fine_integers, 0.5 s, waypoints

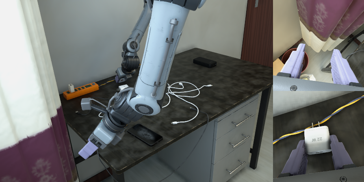R 449 -326 770, 48 -52 -71, -74 -67 0, 44. L 316 442 906, 67 -4 -74, -6 -100 0, 50. Base. Camera 19 992 1380, 23 -86 -45, -97 -22 -7
44932,-32641,76950,24200,-10674,10041,4404,31597,44186,90596,29131,-817,11174,5030,0,0,0

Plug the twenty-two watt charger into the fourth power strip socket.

45922,-30408,85291,24628,-13326,9063,3406,31569,44166,90596,29143,-829,11170,5030,-11,-20,-2
